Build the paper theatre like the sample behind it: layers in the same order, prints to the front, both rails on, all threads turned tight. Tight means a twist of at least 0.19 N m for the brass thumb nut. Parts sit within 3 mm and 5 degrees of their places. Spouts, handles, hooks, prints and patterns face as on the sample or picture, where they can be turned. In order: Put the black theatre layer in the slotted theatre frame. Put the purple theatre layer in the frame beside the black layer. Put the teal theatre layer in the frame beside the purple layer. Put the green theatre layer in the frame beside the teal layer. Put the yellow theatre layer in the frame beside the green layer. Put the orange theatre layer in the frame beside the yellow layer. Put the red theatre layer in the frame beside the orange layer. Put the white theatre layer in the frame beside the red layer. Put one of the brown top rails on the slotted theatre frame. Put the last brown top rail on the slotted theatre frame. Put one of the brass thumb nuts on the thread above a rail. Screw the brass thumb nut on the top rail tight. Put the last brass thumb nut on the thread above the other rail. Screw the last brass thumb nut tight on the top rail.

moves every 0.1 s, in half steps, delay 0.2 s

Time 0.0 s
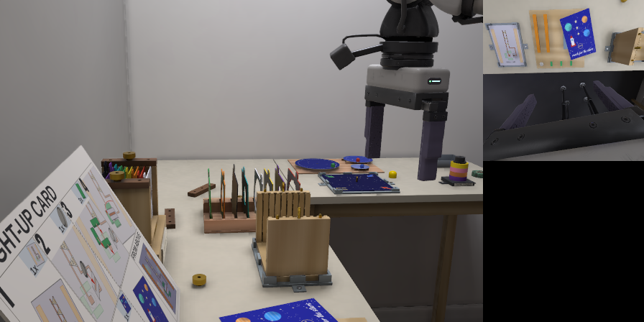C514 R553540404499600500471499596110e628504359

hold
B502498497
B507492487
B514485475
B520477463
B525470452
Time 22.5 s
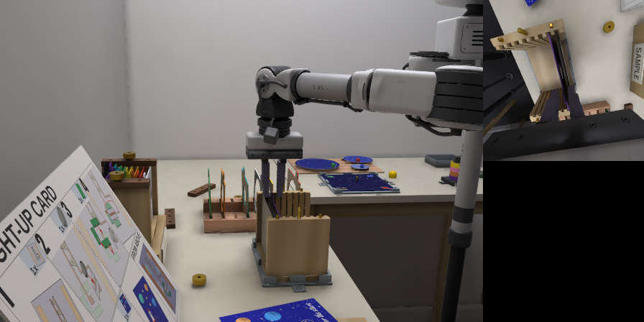C514 R518575490499600500400499491018e582517426

R482474579
R479494597
R478504600
R478506600
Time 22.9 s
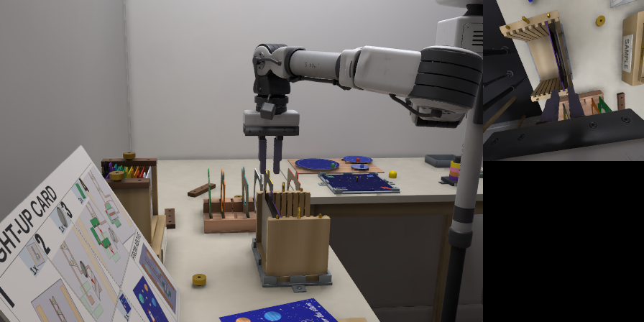C514 R515567502499600500400499491018e569511432

R478504600
R478506600
R477506598
R478508595
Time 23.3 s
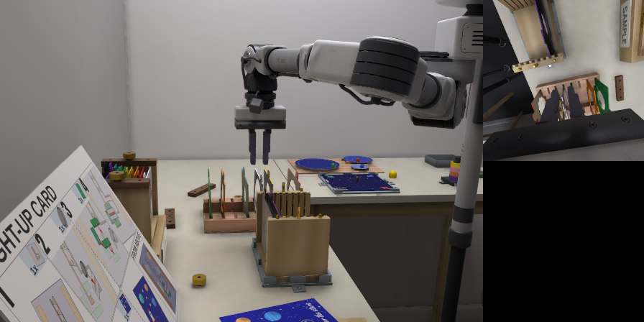C514 R510568527499600501400499491018e550509445

R479510592501500502500
R481522581
R485532565
R492536540
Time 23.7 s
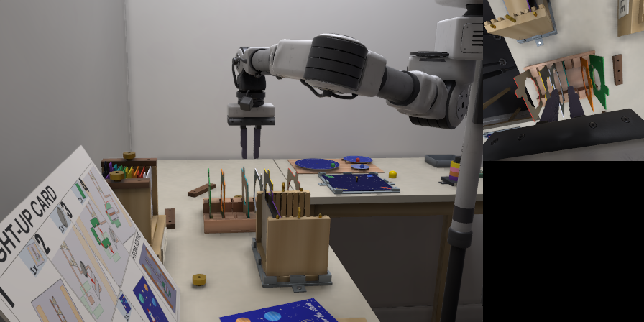C514 R506570545499600501400499491018e536509461

R496532516
R500522504
hold
R500502500
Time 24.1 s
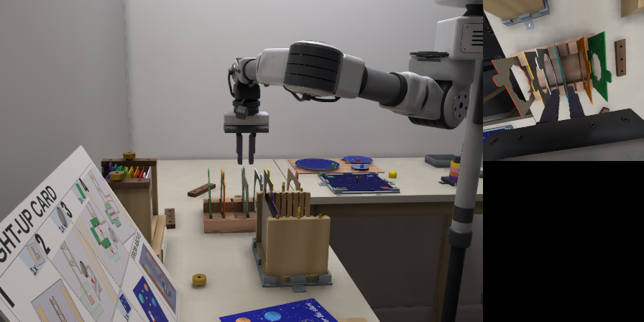C514 R504578552499600501400499491018e532512465

hold
hold
R500510500
R500520500
R500524500
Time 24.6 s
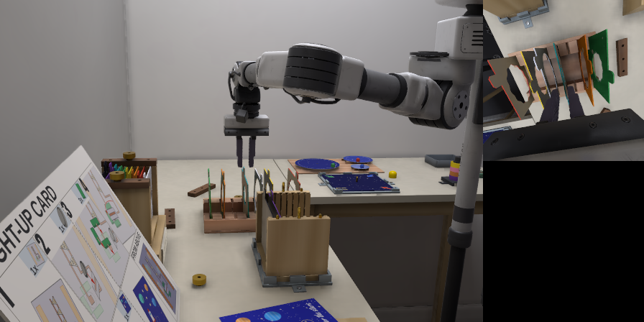C514 R504578552499600501400499491018e532513465

R500520500
R500512500
hold
hold
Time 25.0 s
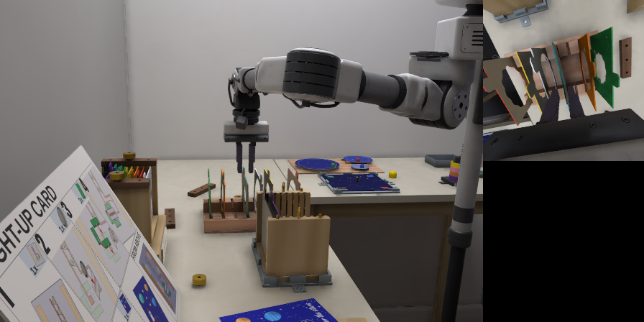C514 R504583552499600501400499491018e532515465

hold
R500500500500500500482
hold
hold
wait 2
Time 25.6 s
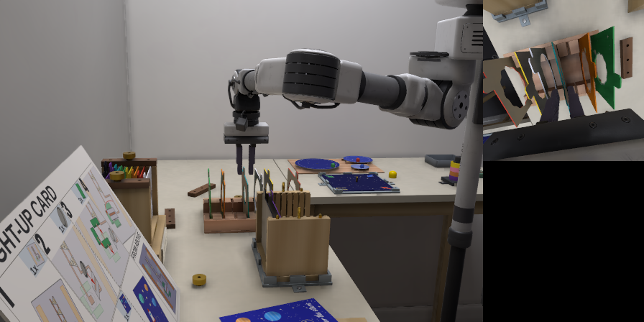C514 R504583552499600501400499491005e532515465

hold
R500492500
R500478500
R500458500
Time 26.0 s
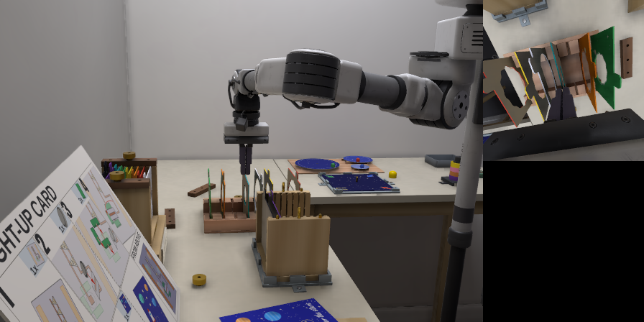C514 R504582552499600501400499491001e532514465

R500438500
R500420500
R500406500
R498398501
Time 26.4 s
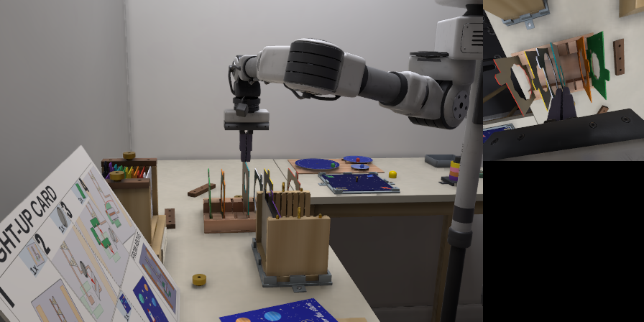C514 R504567552499600501400499491001e534508465

R500396500
R503404486
R511416461
R518438433
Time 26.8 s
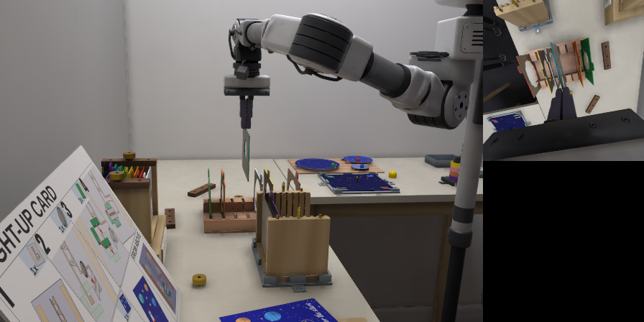C514 R504548551499600501400499491001e537498466

R523464414
R525484403499500498500e554514427
R526494400
R526500400
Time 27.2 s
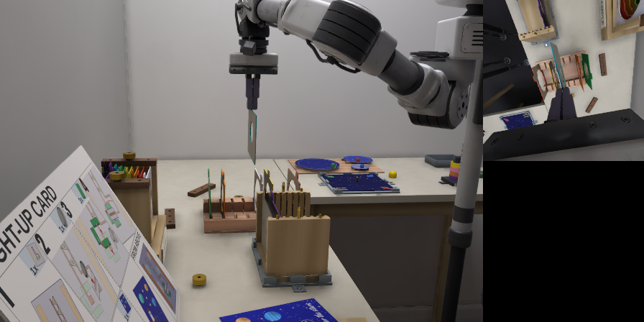C514 R510538531499600501400499491001e548497453

R528502399
R528502399
R526502400e593494449
R527502402e597490455
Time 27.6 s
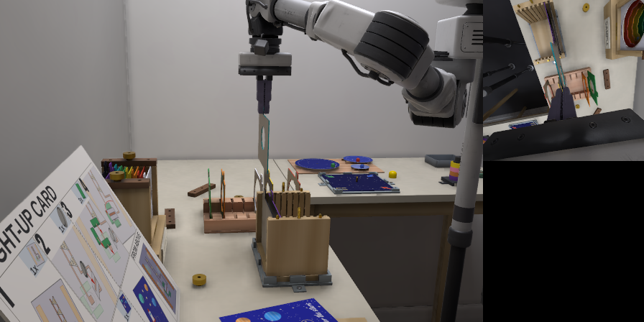C514 R515538509499600501400499491001e563503438

R527502402e590506460
R522514417e583500471
R515532440e565500480
R509542464e536514485
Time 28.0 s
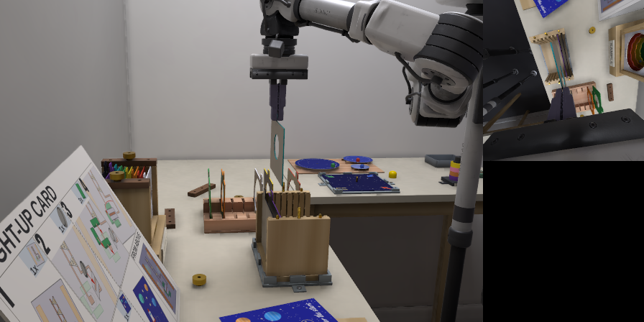C514 R520540491499600501400499491001e584502429

R503542486
R501532497
R500516500
hold
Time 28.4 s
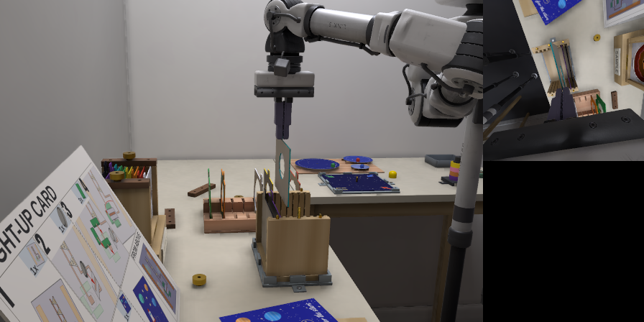C514 R521548487499600500400499491001e588505427

R500500500
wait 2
R500506500
R499514503
R499516503
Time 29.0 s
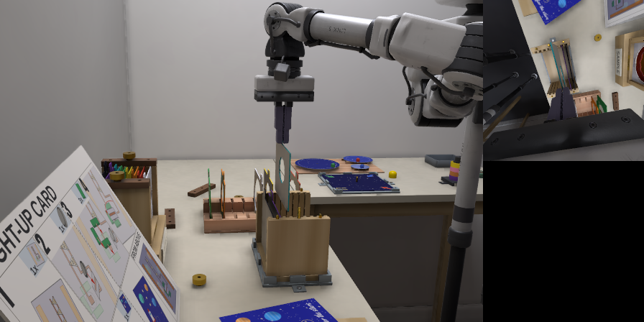C514 R521549487499600500400499491001e588506427

R500518500
R502526499
R500536500
R498552501
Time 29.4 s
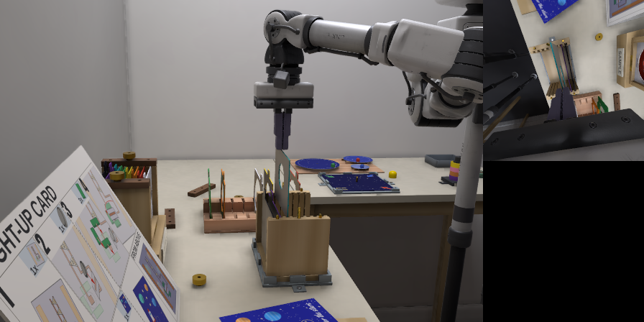C514 R521554487499600500400499491001e588508426

R500566500
R500574500
R500574500
R500564500
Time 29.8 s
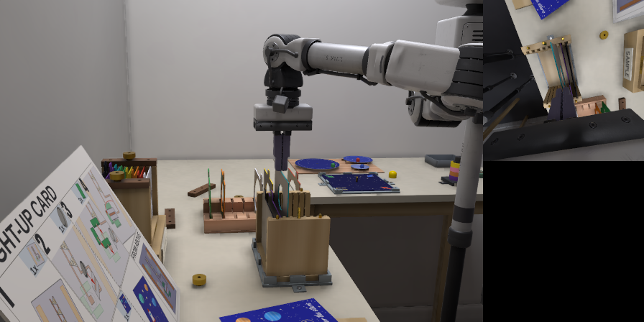C514 R521567487499600500400499491001e588514425

R500552500
R499536498
R500522500
R500510500
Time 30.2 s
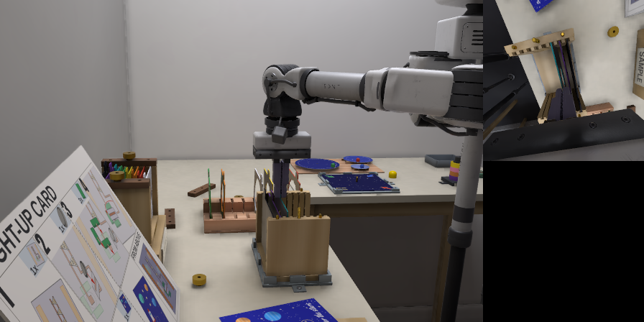C514 R521579487499600500400499491001e587520424

hold
hold
R500502500500500500517
hold
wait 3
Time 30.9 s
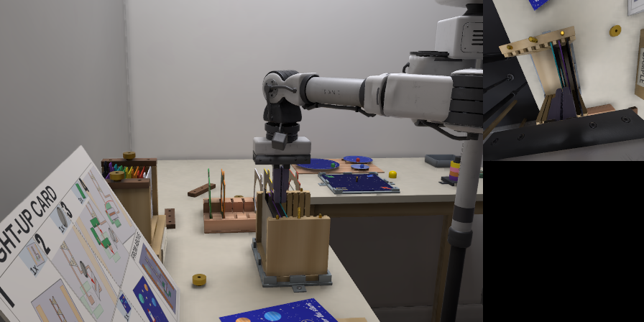C514 R521580487499600500400499491001e587520424

hold
hold
hold
R500484500
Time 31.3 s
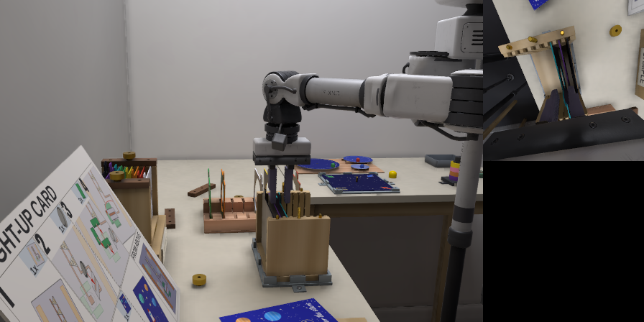C514 R521580487499600500400499491018e587520424

R498464501
R496442505
R489432516
R469450545
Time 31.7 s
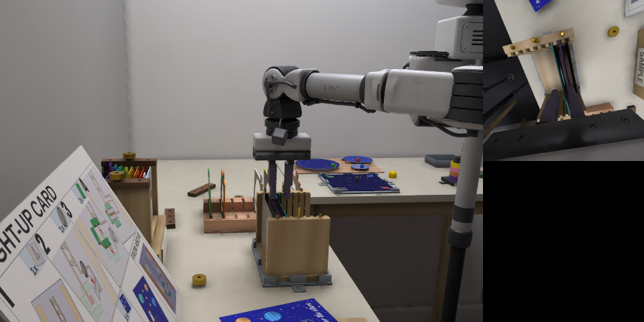C514 R521573487499600501400499491018e587517424

R448478576
R438498591
R437506592
R438506591
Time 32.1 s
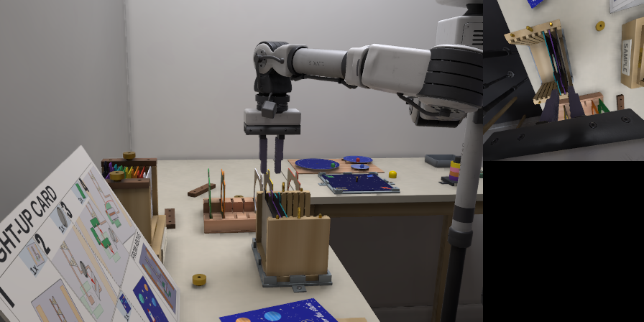C514 R513566499499600501400499491018e570511432

R438506591
R437508592
R438508591
R438508591
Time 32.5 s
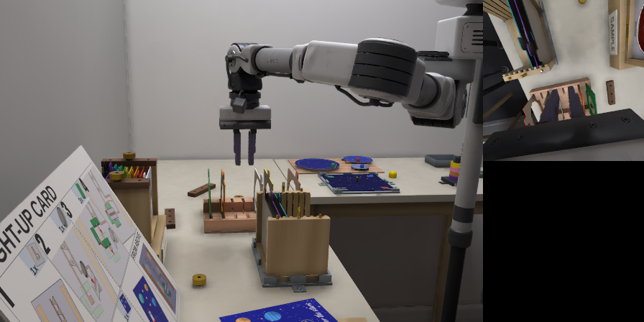C514 R499568519500600500400500491018e549510446

R440510590
R445518580
R454528567
R471536541
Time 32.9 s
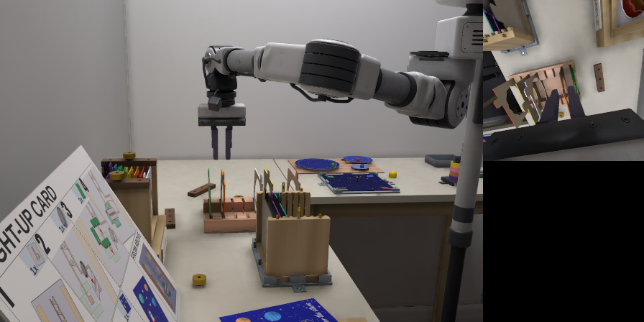C514 R487570539500600500400500491018e534512463

R486538520
R496526505
hold
hold
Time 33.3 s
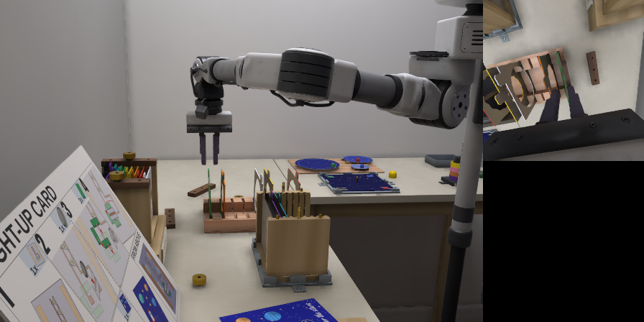C514 R481577547500600500400500491018e530515469

R499500498
hold
hold
hold
R502512499
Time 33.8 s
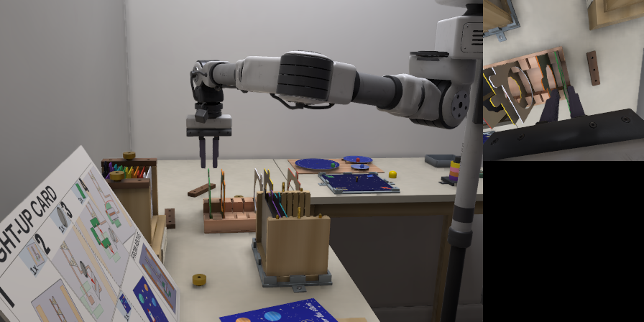C514 R481578547499600501400500491018e530516469

R502522499
R502526499
R500524500
R500514500
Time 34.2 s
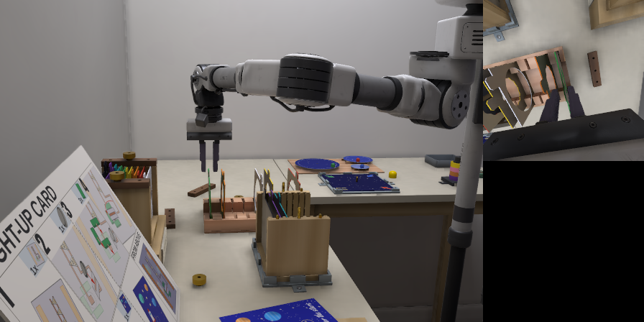C514 R481581546499600501400499491018e530517469

R500504500
hold
hold
R500500500500500500482
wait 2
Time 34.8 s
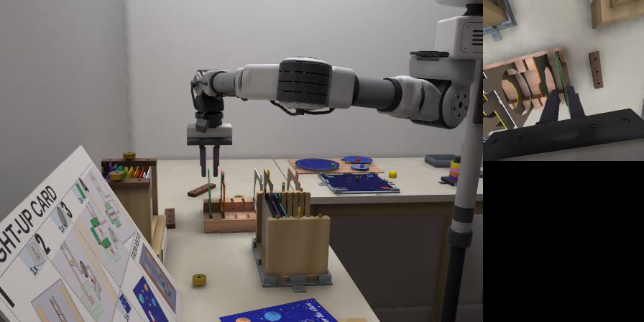C514 R481583546499600501400500491018e529518469

hold
hold
hold
R500492500
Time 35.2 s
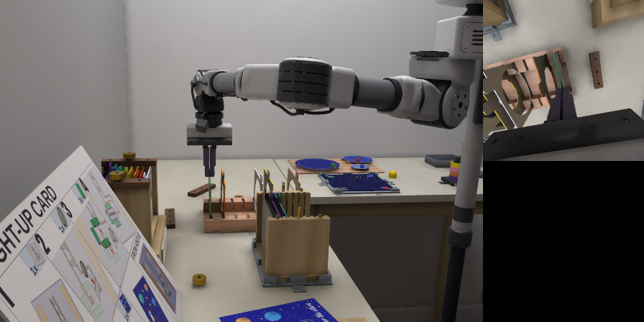C514 R481583546499600501400500491001e529518469

R500476500
R500452500
R500428500
R500410500
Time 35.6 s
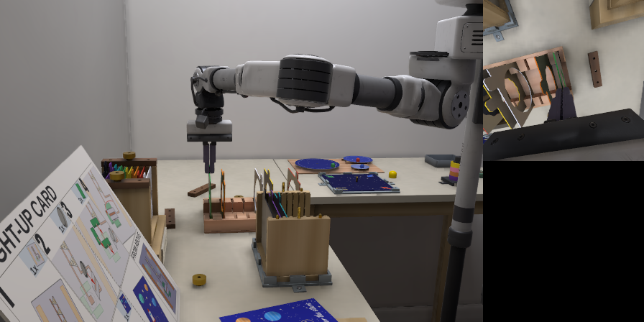C514 R481578546499600501400499491001e530516469

R500396500
R502390499
R502388496
R515402479
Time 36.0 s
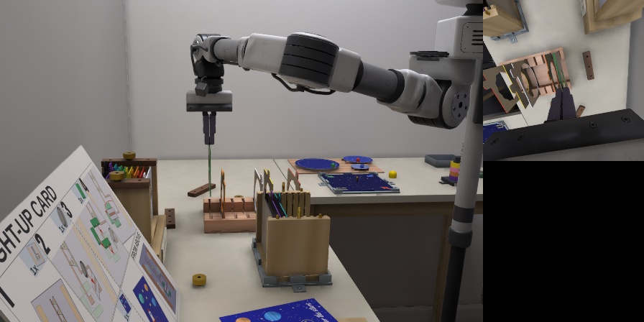C514 R482556546499600501400499491001e532505470

R537426449498500501500
R552452424
R561474412
R563490408
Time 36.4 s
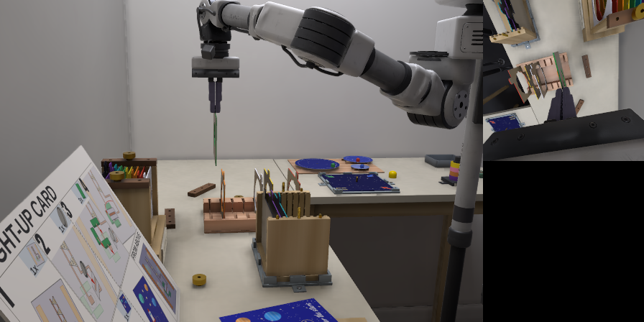C514 R488539536499600500400499491001e540497463

R565500407
R565502407
R566502409
R566500409e583526433
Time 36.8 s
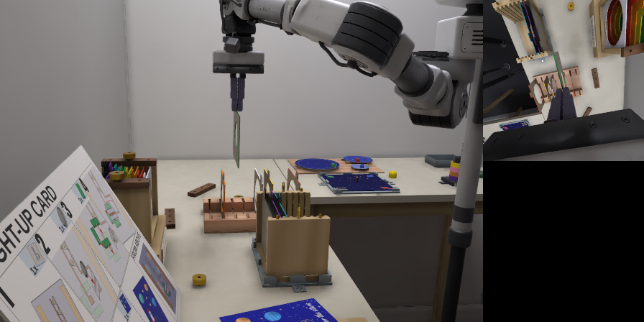C514 R504538514498600500400498491001e556498445

R565500407
R565502407e603510447
R563504408499498498500e614494457
R556516422e597508467
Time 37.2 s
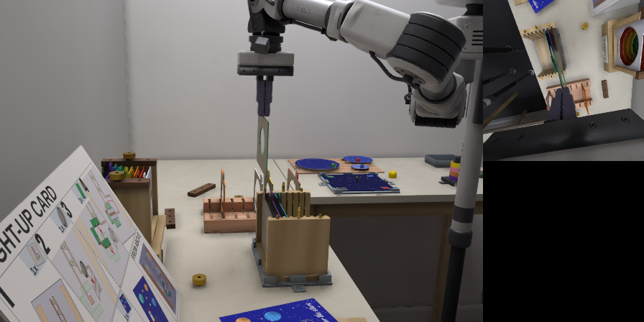C514 R518538494498600500400498491001e576502432

R540536446e570520476
R521548469e549504489
R507548489e528492497
R503534498e511498498
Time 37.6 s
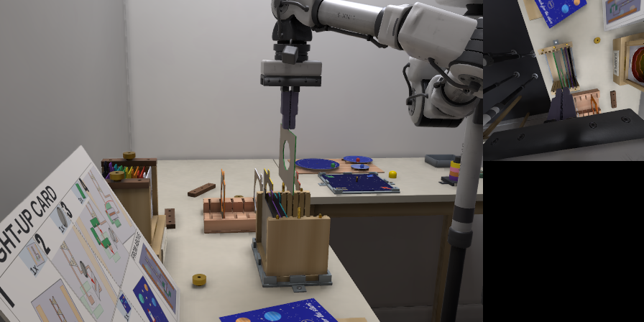C514 R525545483498600500401498490001e593504426

R500518500e502502499
hold
hold
hold
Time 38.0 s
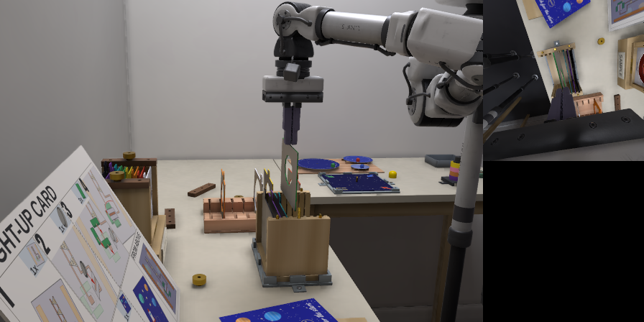C514 R525549483499600500401499490001e595503426

hold
R500506500502500499500
R500514500502502499500
R499516498
R500518500
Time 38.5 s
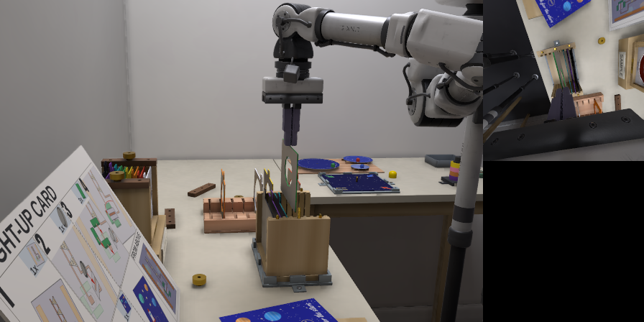C514 R525550483499600500400499491001e595504426

R500526500
R500536500
R500552500
R498566501
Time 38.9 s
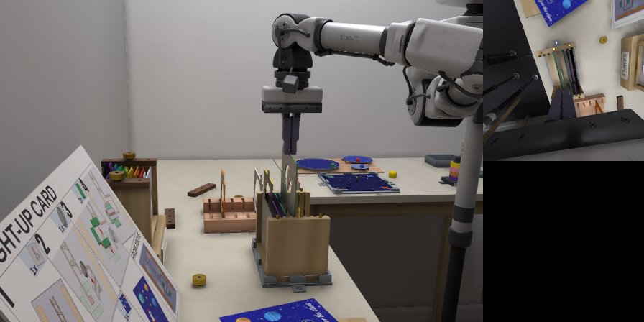C514 R525556483499600500400499491001e594507425

R500574500
R500574500
R500564500
R500552500
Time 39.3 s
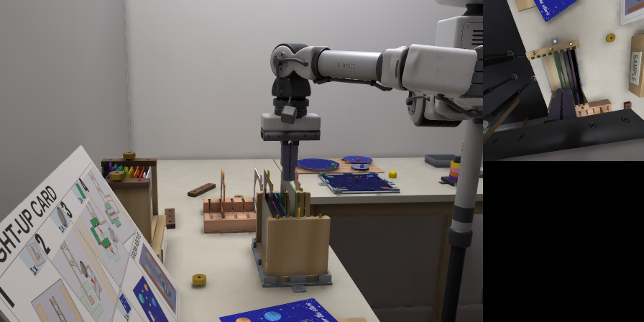C514 R525571483499600500400499491001e594514424

R500536500
R500522500
hold
R500502500
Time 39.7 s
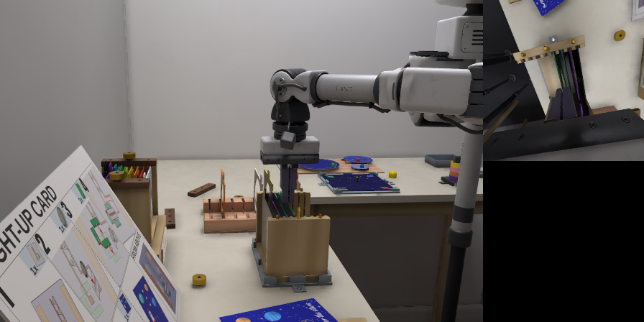C514 R525580483499600500400499491001e593518423

hold
hold
R500500500500500500517
hold
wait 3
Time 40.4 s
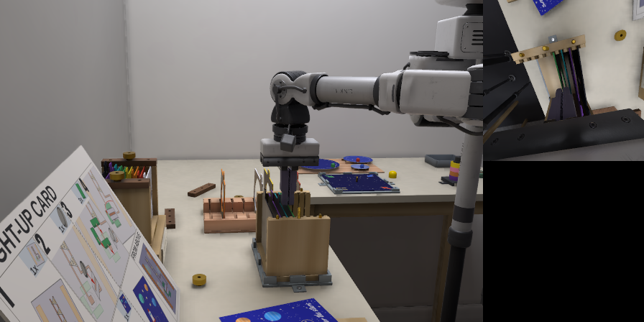C514 R525580484499600500400499491008e593518423

hold
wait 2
R500486500
R500470500
R499452505
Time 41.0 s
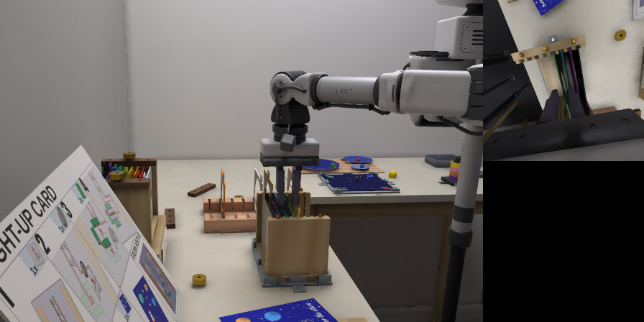C514 R525579484499600500400499491018e593518423

R498444515
R497456549
R495476580
R491492597
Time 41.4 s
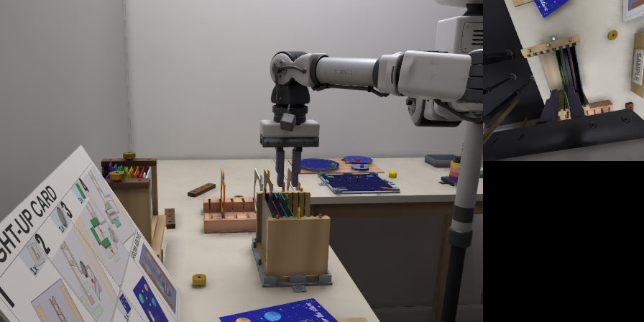C514 R524569488499600500400499491018e590512425

R492502598
R493504600
R493504600
R493504600
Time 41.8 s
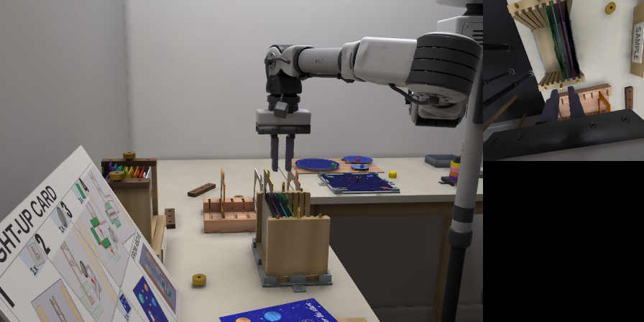C514 R523568510499600500400499491018e571507432

R492504598
R492506596
R493510593
R494520583
